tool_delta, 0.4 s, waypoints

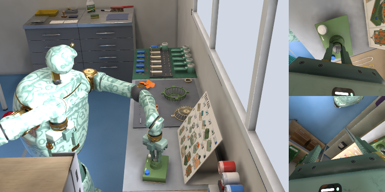R -354 835 1007, 0 100 0, 52 0 86, 110. L 20 1024 1166, 2 100 1, 80 -1 -60, 25. Base. Camera 1113, -2 50 86, 100 3 0

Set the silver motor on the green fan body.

R500500500 L500500502500500500515 B500500500
